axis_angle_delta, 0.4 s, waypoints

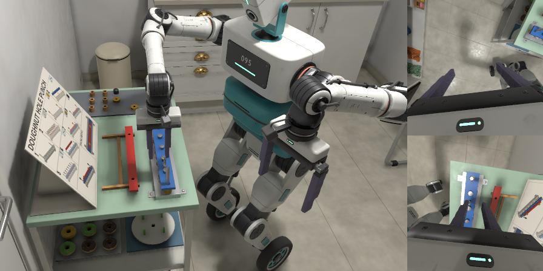R 502 18 116, 0 0 -100, 89 -45 0, 40. L 430 450 300, 0 0 -100, 0 -100 0, 128. Base. Camera 998 816 972, -50 -59 -64, -79 61 6

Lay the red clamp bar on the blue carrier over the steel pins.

right position: 2.4 -10.4 -1.5; rotation: -0.24 0.94 -0.22 0.2
left position: 0.0 0.0 0.0
base: 0.0 0.0 0.0
